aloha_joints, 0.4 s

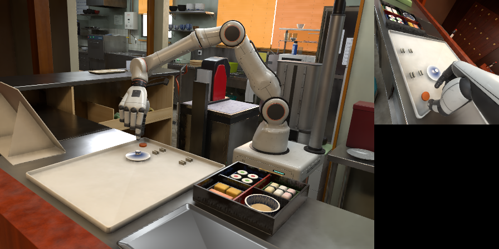R joints 60 28 91 15 84 -136, 449 -404 993, 0 1 -100, 81 58 0, 23, tips 22 35 177, 22 98 178, 9 62 105, -14 58 93, -30 55 85. Torso joints 531. Base. Camera 1295 524 1407, -75 -60 -28, -64 77 5
[1.041, 0.489, 1.580, 0.265, 1.471, -2.377, 0.17, 0.022, 0.035, 0.177, 0.022, 0.098, 0.178, 0.009, 0.062, 0.105, -0.014, 0.058, 0.093, -0.030, 0.055, 0.085, 0.531, 0.000, 0.000, 0.000]

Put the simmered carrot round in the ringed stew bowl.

[1.038, 0.483, 1.588, 0.267, 1.465, -2.374, 0.17, 0.022, 0.035, 0.177, 0.021, 0.098, 0.178, 0.009, 0.062, 0.105, -0.014, 0.058, 0.093, -0.030, 0.055, 0.085, 0.531, 0.000, 0.000, 0.000]
